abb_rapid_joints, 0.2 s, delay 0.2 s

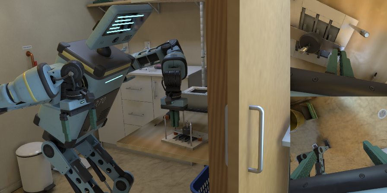R joints 109 104 -56 129 107 -105 39, 295 -467 172, 0 0 -100, -19 -98 0, 110. L joints 138 2 -110 85 -71 73 158, 489 -48 60, 0 0 -100, -99 17 0, 7. Torso joints 353. Base. Camera 913 -1279 542, -40 88 -26, 92 40 -7
T_ROB_R: MoveAbsJ [108.5,104.3,-56.0,129.2,106.7,-104.6,38.8], vmax, fine, tool0;
T_ROB_R: g_MoveTo 110.0;
T_ROB_L: MoveAbsJ [137.7,1.8,-110.3,85.1,-70.8,72.9,157.6], vmax, fine, tool0;
T_ROB_L: g_MoveTo 7.4;
Set_torso [352.6];
Set_base [0.0,0.0,0.0];

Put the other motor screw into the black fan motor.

T_ROB_L: MoveAbsJ [137.1,1.6,-110.8,85.1,-71.4,72.3,157.8], vmax, fine, tool0;
T_ROB_L: g_MoveTo 0.0;
